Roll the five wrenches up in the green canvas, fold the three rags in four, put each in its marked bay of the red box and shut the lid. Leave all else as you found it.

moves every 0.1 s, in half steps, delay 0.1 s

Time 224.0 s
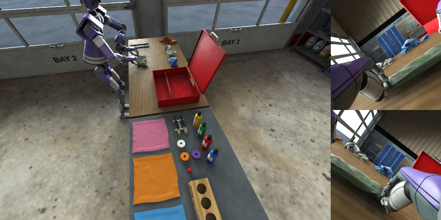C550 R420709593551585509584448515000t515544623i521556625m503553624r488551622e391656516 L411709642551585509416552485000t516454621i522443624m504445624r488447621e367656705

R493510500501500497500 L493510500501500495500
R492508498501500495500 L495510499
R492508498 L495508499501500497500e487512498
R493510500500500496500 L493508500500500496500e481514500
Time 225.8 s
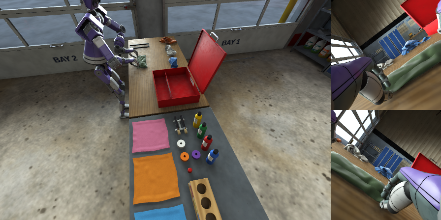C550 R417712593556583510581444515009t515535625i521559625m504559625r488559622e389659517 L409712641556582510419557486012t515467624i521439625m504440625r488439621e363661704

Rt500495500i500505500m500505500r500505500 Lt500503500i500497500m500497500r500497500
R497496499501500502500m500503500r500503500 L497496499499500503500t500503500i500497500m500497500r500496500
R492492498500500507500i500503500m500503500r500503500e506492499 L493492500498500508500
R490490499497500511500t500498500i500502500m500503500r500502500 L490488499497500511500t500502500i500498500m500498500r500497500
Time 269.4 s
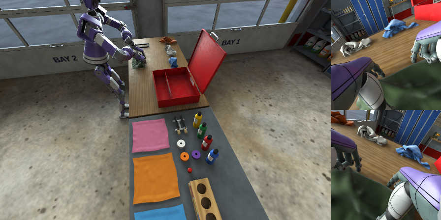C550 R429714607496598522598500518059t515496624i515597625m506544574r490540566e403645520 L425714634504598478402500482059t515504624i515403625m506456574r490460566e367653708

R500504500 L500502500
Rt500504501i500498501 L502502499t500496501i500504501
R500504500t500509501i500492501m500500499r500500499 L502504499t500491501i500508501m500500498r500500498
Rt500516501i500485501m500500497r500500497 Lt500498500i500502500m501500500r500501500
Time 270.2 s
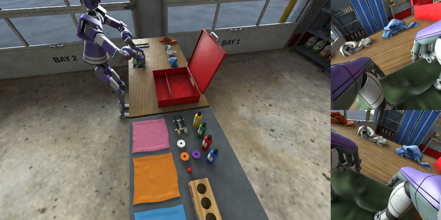C550 R429714608496598522598500518036t516511625i516580627m506544571r490540562e403645520 L424714634504597478402500483045t516495625i515413627m506456572r490459564e367653708

Rt500504499i500499500m500500497r500500497 Lt500486499i501511499m500500497r500500497
R502502499t500509498i500495499m500500497 L501502502i500508499m500500497r500500497
Rt500509498i500493499m500500497r500501497 Lt499492499m500500497r500500497
Rm500500497 Lm500500497r500499497
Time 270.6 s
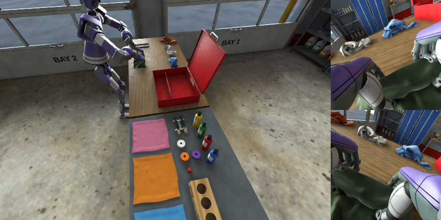C550 R429714607496598522598500518029t516517624i516577626m506544567r490540559e403645520 L425714634504598478402500483028t517483625i516424626m506456568r490460560e367653708

Rm500500497r500501498 Lm500500497
Rm500501498r500501499 Lm500500497r500499498
R500502500r500501499 Lm500499498r500499498
R500504500m500501499r500501499 Lm500499498
Rr500501499 Lr500499499
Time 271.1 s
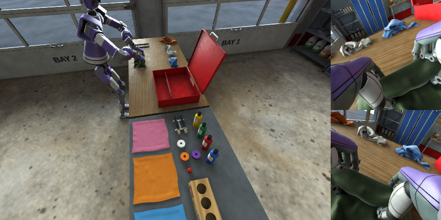C550 R429714607496598522598500518024t516521623i516575625m506545563r490542556e403645520 L425714634504598478402500483026t516481624i516425626m506456564r490458556e367653708

L500504500
hold
L501502502
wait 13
Rt501511498i501488498m500500501r500500501 Lt500487497i501513497m500500501r500500501
Rt502518496i502480496 L500504500t501479495i502521495
Rt502517496 Lt501481495
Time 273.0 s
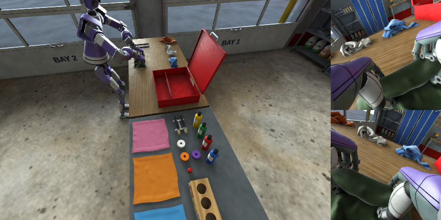C550 R429714607497598522598499518022t516522623i516573625m506545563r490543556e403646520 L425715634504598478402500482022t516479624i516427625m506455563r490457556e367653708

R498504501 Lm500500499r500500499
Rr500500499
hold
hold
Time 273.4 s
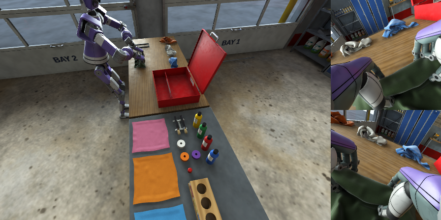C550 R429714607497598522598499517017t516526622i516570625m506545563r490543556e403646520 L424715634504598478402500483019t516477623i516429625m506455563r490457556e367653708

hold
L502504499
hold
R498506501
L500502500
hold
R497504499
L502504499
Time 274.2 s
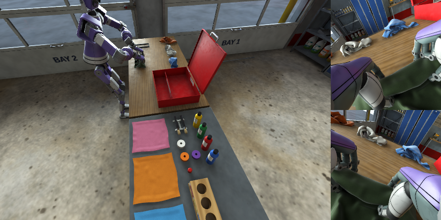C550 R429714607497598522598499517017t516526623i516571625m506545563r490543556e403646520 L424715634504598478402500483019t516477623i516429625m506455562r490457555e366653708

hold
hold
L502502499
R498506501
hold
hold
R498504501 L502504499
hold
hold
L500502500
hold
R498506501
L502504499
R497504499
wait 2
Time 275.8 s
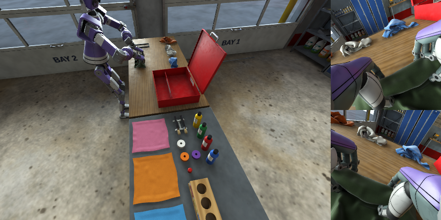C550 R429714607497598522598499517017t516526622i516571625m506545563r490543556e403646520 L424715634504598478402500483019t516477623i516430625m506455562r490457555e366653708

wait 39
R498502501 L500502500
L500500500
R498500501 L502498499
R498496501 L502496499
L502494499
R500494500 L500494500
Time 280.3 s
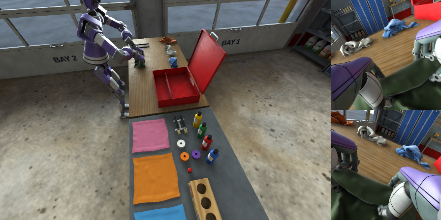C550 R429714607496598521598500517017t516526622i516571625m506545563r490543556e403646520 L424715634504598478402500483019t516477623i516430625m506455562r490457555e367653708

R500494500 L500494500
R500494500 L500494500
R499496498t501511497i501488497 L500494500
R500496500t501510497i501490497m500500499 L500494500
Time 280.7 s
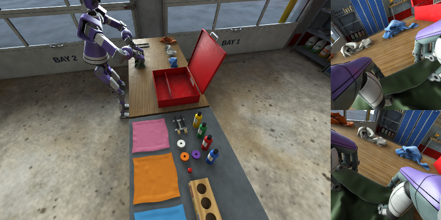C550 R429713607496598522598500517012t517528622i517566625m506545563r490543556e403645520 L425713634504598478402500482013t516473623i516433624m506455562r490457555e367653708

R500496500t500511497i501488496 L500494500
R500496500 L500494500t501488497
R500494500i501490497 L500494500
R500494500 L500494500
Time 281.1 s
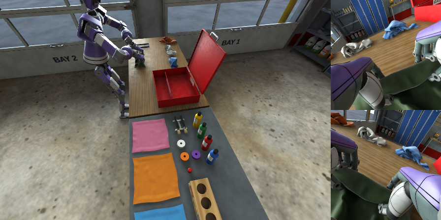C550 R429712607496598522598500518011t517529622i517565624m506545562r490543555e403645519 L425712634504598478402500483012t516472623i516434624m506455562r490457555e367653708

R500494500 L498494501
R500494500t501510497 L498496501
L500496500
R499496498 L500494500
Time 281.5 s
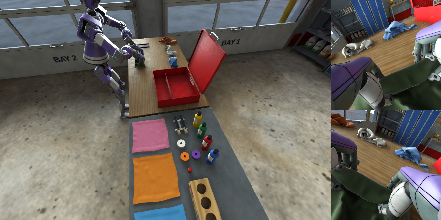C550 R429711608496598522598500517011t517529622i517565624m506545562r490543555e404644519 L425711634504598478402500483013t516473623i516435624m506455562r490457555e367652709

hold
hold
L500498500
hold
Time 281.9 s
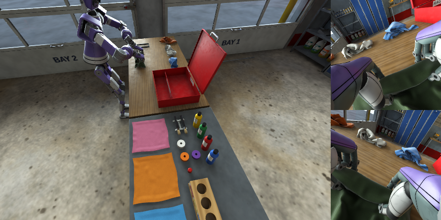C550 R429711607496598522598500517011t517529622i517565624m506545562r490543556e404644519 L425711634504598478402500483013t516473623i516435624m506455562r490457555e367652709

hold
hold
hold
hold
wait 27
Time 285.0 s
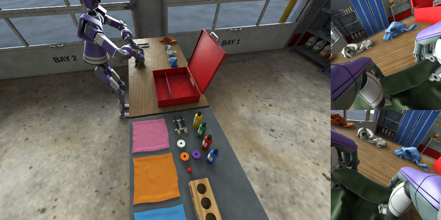C550 R429711607496598522598500517011t517529622i517565624m506545562r490543555e404644519 L425711634504598478402500483013t516473623i516435624m506455562r490457555e367652709

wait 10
R499488498 L497488499
R498476497 L496478498
R498472497 L496474498
R498474497 L496474498
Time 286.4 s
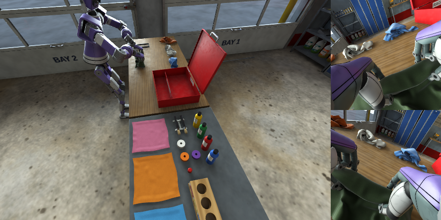C550 R429708607496598522598500517011t517529622i517565624m506545562r490543555e404643518 L424708634504598478402500483013t516473623i516435624m506455562r490457555e367652709

R498472497 L496472498
R500470496 L497474495
R502468487e503474486 L499470487e519490493
R503466477 L503466477e527490486
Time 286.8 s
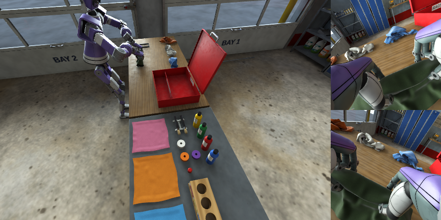C550 R428702606496598522598500518011t517529622i517565624m506545562r490543555e404641517 L423702633504598478402500482013t516473623i516435624m506455562r490457555e368650709

R505464474 L505464474501500502500
R505464474 L505464474
R503464475 L505464474
R504464472 L504466472
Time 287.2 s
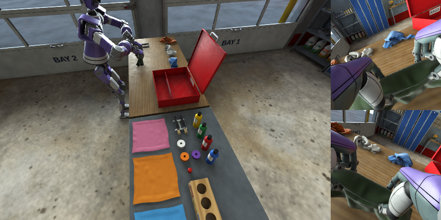C550 R429695600496598522598500517011t517529622i517565624m506545562r490543555e403635512 L425695627504598479402500482013t516473623i516435624m506455562r490457555e374649706

R510476462 L507478461
R512492451 L511492449
R513498443 L514498442e535508449
R513498443 L513496443e533504450
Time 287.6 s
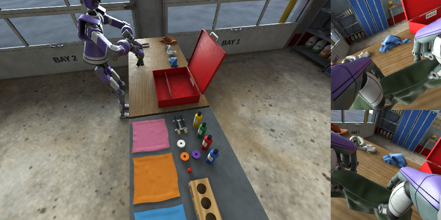C550 R432691591496598521598500517011t517529622i517565624m506545562r490543555e397629504 L427691618503598479402500482013t516473623i516435624m506455562r490457555e380650698

R513496443 L513496443e529506447
R513498443 L514498445e526508447
R513496443 L514496445e525506448
R513498443 L514498445e524504446
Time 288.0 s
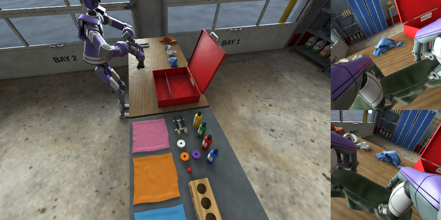C550 R435691579496598522598500518011t517529622i517565624m506545562r490543555e388624496 L430691605503598479402500482013t516473623i516435624m506455562r490457555e387651686

R514496442 L513498443e521502445
R514496445 L513496443e519502446
R514496445 L512496446e516500446
R512498446 L512498446e513498448
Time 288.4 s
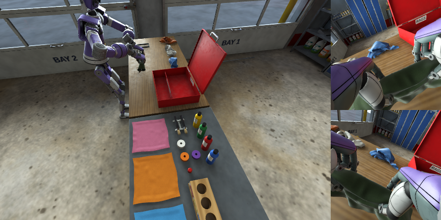C550 R438691566496598521598500518011t517529622i517565624m506545562r490543555e380620490 L433691593503598479402500482013t516473623i516435624m506455562r490457555e392652674

R513496443 L513496443e512496446
R513498443 L513498443e511496444
R513496443 L514498445e509496445
R514496442 L514496442e515482447
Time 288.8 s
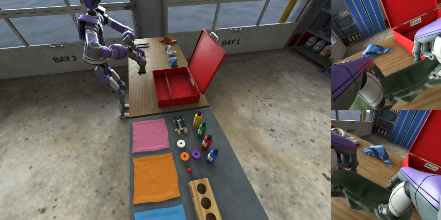C550 R441691555496598522598500518011t517529622i517565624m506545562r490543555e373616487 L436691582503598479402500482013t516473623i516435624m506455562r490457555e395652662

R514496442 L513496443e517470447
R512498446 L513496448e509476450
R509498457 L510498459e503488458
R505500466 L506500468e499496468
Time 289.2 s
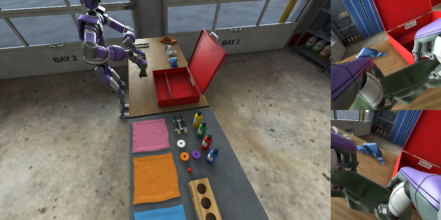C550 R444690542496598522598500518011t517529622i517565624m506545562r490543555e368614485 L439691568503598479402500482013t516473623i516435624m506455562r490457555e398647650

R506500471 L506500471e499496471
R506498471 L506498471
R506500471 L506500471
R507500473 L505500474
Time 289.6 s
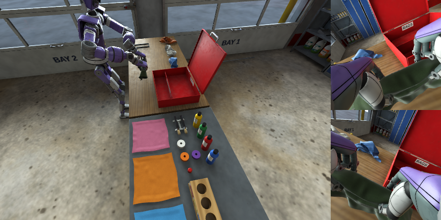C550 R445691536496598522598500518011t517529622i517565624m506545562r490543555e366613484 L441691563503598479402500482013t516473623i516435624m506455562r490457555e397646642

R504498484 L504498484
hold
R498498501
hold
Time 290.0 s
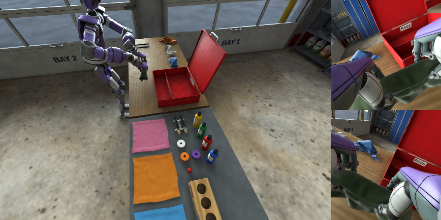C550 R447691532496598522598500518011t517529622i517565624m506545562r490543555e365613484 L442691559504598479402500482013t516473623i516435624m506455562r490457555e397645638

hold
hold
hold
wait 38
R503506501 L501506502
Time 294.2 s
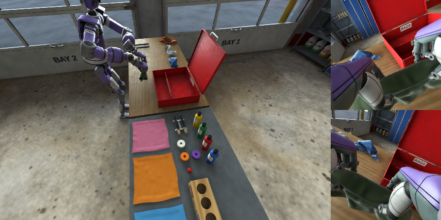C550 R446691532496598521598500518011t517529622i517565624m506545562r490543555e365613484 L442691559504598479402500482013t516473623i516435624m506455562r490457555e397645638

R504512500 L504512502
R504516500 L505516501
R505516501 L505516501
R505514501 L505514501497500499500
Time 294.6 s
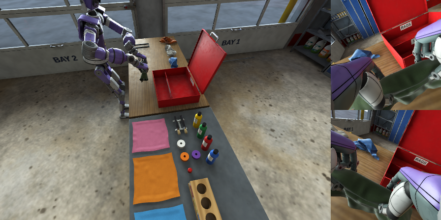C550 R447694532496598521598500518011t517529622i517565624m506545562r490543555e367614484 L443694559504598479402500482013t516473623i516435624m506455562r490457555e396646638

R503514501 L503512501
R495512499 L495512499
R485508498 L486510499
R482506497 L480506498
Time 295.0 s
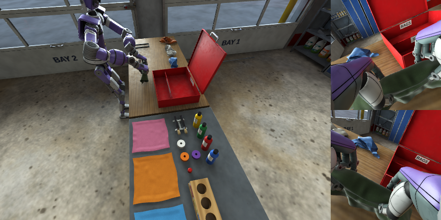C550 R447698532496598521598500518011t517529622i517565624m506545562r490543555e368615485 L442698559504597478402500483013t516473623i516435624m506455562r490457555e395648638

R480506498 L480506498
R482506497 L482508497
R482508497 L482508497e498500497
R482508497 L482508497e498500497
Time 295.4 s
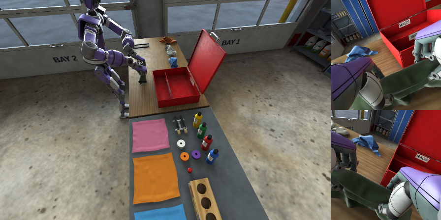C550 R443700531496598521598500518011t517529622i517565624m506545562r490543555e366614484 L438700558504597478402500482013t516473623i516435624m506455562r490457555e394650638

R482506497 L482506497e496504498
R480508498 L482508497e496508498
R482508497 L485506498
R485508498 L485506498
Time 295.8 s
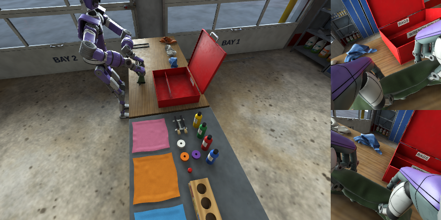C550 R439702531496598521598500517011t517529622i517565624m506545562r490543555e364613484 L434702557504597478402500482013t516473623i516435624m506455562r490457555e393651638

R486506499 L485508498e489516497
R485506498 L483508499e484522496
R483506499 L483508499e486520497
R483508499 L485506498
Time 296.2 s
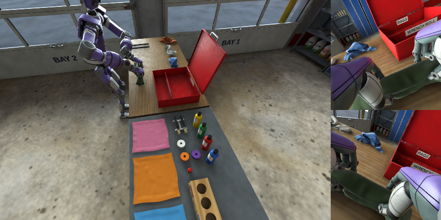C550 R436704530496598522598500518011t517529622i517565624m506545562r490543555e363613483 L431704557504597478402500482013t516473623i516435624m506455562r490457555e391654638

R485508498 L485508498
R485506498 L485508498
R482508497 L485508498
R482508497 L485506498
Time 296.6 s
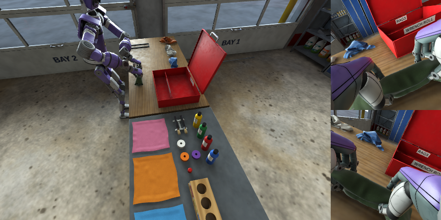C550 R432706529496598522598500518011t517529622i517565624m506545562r490543555e361613483 L428706556504597478402500482013t516473623i516435624m506455562r490457555e389657637

R483508499 L482508497e485516495
R483510499 L482508497e481522495
R482510497 L482508497e484518496
R482510497 L485508498
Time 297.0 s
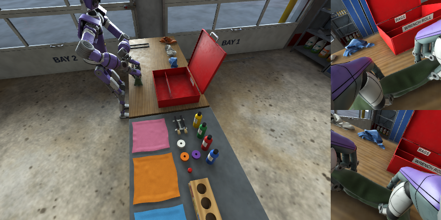C550 R429708529496598522598500517011t517529622i517565624m506545562r490543555e360612483 L424708555504597478402500482013t516473623i516435624m506455562r490457555e386660637

R483508499500498500500 L485508498
R483510499 L482510497
R485508498 L485508498e484516496
R490504499 L490504499
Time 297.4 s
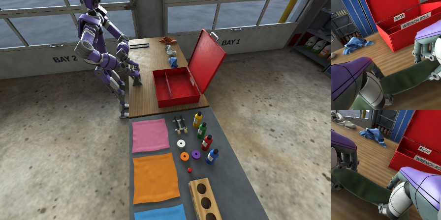C550 R425710528496598521598500518011t517529622i517565624m506545562r490543555e359612483 L420711555504597478402500483013t516473623i516435624m506455562r490457555e384662636

hold
hold
hold
hold
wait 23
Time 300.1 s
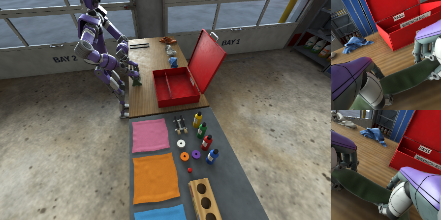C550 R424711528496598522598500518011t517529622i517565624m506545562r490543555e358612483 L419711555504597478402500482013t516473623i516435624m506455562r490457555e382664636

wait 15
R498502501 L500500500
R497504499 L497502499
R497504499 L496504500
R496504500 L497504499
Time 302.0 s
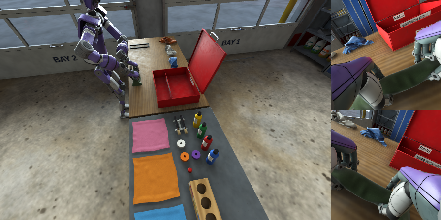C550 R424711528496598522598500518011t517529622i517565624m506545562r490543555e358612483 L419711554504597478402500482013t516473623i516435624m506455562r490457555e382664636

R496504500500502500500 L497504499
R497504499 L497502499
R497504499 L497502499502500499500
R497506499 L497504499e490508495
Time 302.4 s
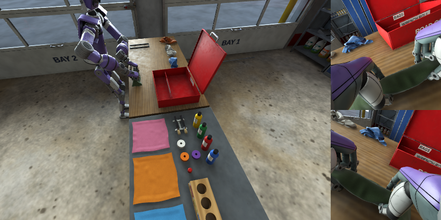C550 R423712528496598522598500517011t517529622i517565624m506545562r490543555e358613483 L419713554504597478402500482012t516472623i516435624m506455562r490457555e382665636

R496506500 L496504500e485514495
R500498500 L500498500e503498501
hold
hold
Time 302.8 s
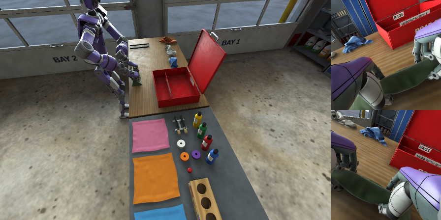C550 R423712528496598522598500517011t517529622i517565624m506545562r490543555e358613483 L418713554505598479402501482012t516472623i516435624m506455562r490457555e381666636

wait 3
Rt501508498i501492498 Lt501489497i501509498
Rt500501500i500499500 Lt500497499i500501500
R498500501t499497500i500503500 L500500500t500501500i500497500
Rt499493501i499507501m500500502r500500502 L500500500501498502500t500505501i500494501m500500502r500500502
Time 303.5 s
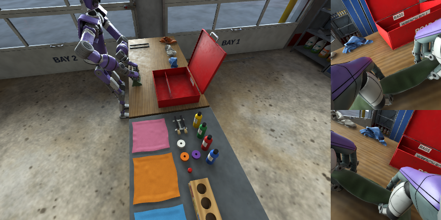C550 R423712528496598522598500517011t517529622i517565624m506545562r490543555e359613483 L419713554504598479402501482013t516473623i516434624m506455562r490457555e381665636

Rt499484503i499516502m500499506r500499505 Lt499514502i499485502m500501506r500501505
Rt499478502i498522501m500499510r500497509 L500500500500500500500t499521501i499479501m500501511r500504507
Rt500480501i499520500m500499509 Lt499519500i499482500r500503507
Ri499514499r500499505 Lt500513500i500489500r500501506
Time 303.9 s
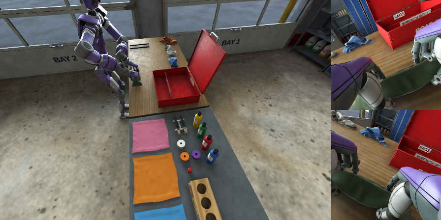C550 R423712528496598522598500518033t515514625i516581626m506544569r490541561e358613483 L418713554504598479402500482033t515486625i515419626m506456569r490459560e381665635

Rt500494500i500505500 Lt500506500i500495500m500500502
Ri500501500m500500501
Rt499499500 Lt500501500i500499500
hold
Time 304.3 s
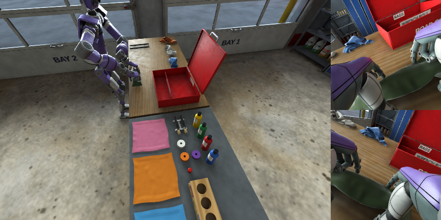C550 R423712528496598522598500518052t515501625i515593625m506543574r490540566e359613483 L419713554504598479402500482053t515500625i515407626m506457574r490460566e381665635

Rt500498500i500502500 Lt500502500i500498500
Lt500501500
Rt500498500i500502500 Lt500502500i500498500
Rt500499500
Rt500499500i500501500 Lt500502500i500499500
Rt500499500i500501500
R500498500t500498500i500502500 L500498500i500499500
R500490500t500499500i500501500 L501490502
R500480500t500499500i500501500 L501480502t500501500i500499500
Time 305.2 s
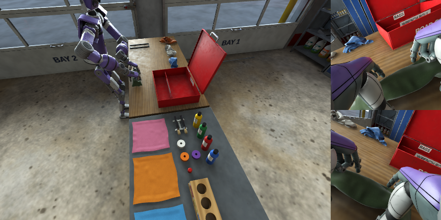C550 R423712528496598521598500518059t515497624i515597625m506543574r490540566e358613483 L419712554504598479402500482058t515503624i515403626m506457574r490460566e381665635

R500474500 L500476500
R500474500t500499500i500501500 L500474500t500501500i500499500
R500474500 L500474500
R500476500 L500476500
